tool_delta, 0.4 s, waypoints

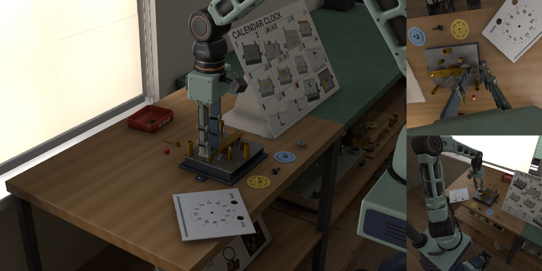R 12 593 1093, 0 100 0, -44 0 -90, 34. Base. Camera 671, 0 46 89, 100 0 0

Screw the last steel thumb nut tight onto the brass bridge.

R510486459500500495500 B500500500
